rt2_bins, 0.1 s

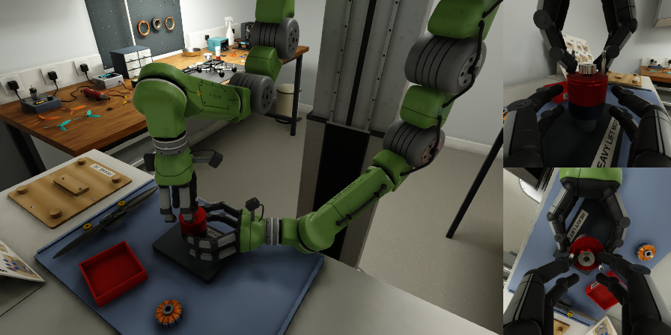R 480 -165 133, -1 0 -100, 81 59 0, 28, tips 18 -21 147, 18 22 147, -18 21 146, -18 -21 146. L 465 -146 75, 51 -86 0, -86 -51 0, 71, tips 19 44 147, 18 -44 147, -18 -44 147, -18 44 147. Base. Camera 784 212 549, -69 -46 -56, -56 83 0

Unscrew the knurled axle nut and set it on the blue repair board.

0 128 128 128 128 128 123 204 128 128 128 128 127 127 128 128 128 128 128 128 128 128 128 128 128 128 109 128 128 128 128 128 128 128 128 128 128 128 128 128 128 128
